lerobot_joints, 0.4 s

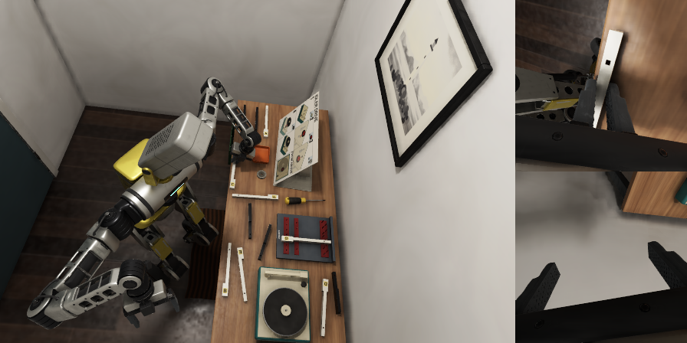R joints 114 78 -74 126 -86 110 -101, 357 -343 315, 40 -15 -91, 53 84 9, 110. L joints 88 128 -115 137 -96 86 131, 91 395 22, -28 -17 -94, 80 50 -33, 14. Torso joints 387. Base. Camera 581 -343 1404, -23 47 -85, 80 59 11
{"right_j1.pos": 114.2, "right_j2.pos": 77.6, "right_j3.pos": -73.6, "right_j4.pos": 125.5, "right_j5.pos": -86.0, "right_j6.pos": 110.3, "right_j7.pos": -101.5, "right_grip.pos": 100, "left_j1.pos": 88.0, "left_j2.pos": 127.9, "left_j3.pos": -115.0, "left_j4.pos": 136.8, "left_j5.pos": -95.9, "left_j6.pos": 85.7, "left_j7.pos": 131.0, "left_grip.pos": 13, "t1.pos": 386.7, "forward.pos": 0.0, "left.pos": 0.0, "turn_left.pos": 0.0}

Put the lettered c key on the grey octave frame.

{"right_j1.pos": 114.2, "right_j2.pos": 77.6, "right_j3.pos": -73.6, "right_j4.pos": 125.5, "right_j5.pos": -86.0, "right_j6.pos": 110.3, "right_j7.pos": -101.5, "right_grip.pos": 100, "left_j1.pos": 87.5, "left_j2.pos": 128.8, "left_j3.pos": -110.5, "left_j4.pos": 138.0, "left_j5.pos": -92.8, "left_j6.pos": 88.7, "left_j7.pos": 131.0, "left_grip.pos": 0, "t1.pos": 386.4, "forward.pos": 0.0, "left.pos": 0.0, "turn_left.pos": 0.0}
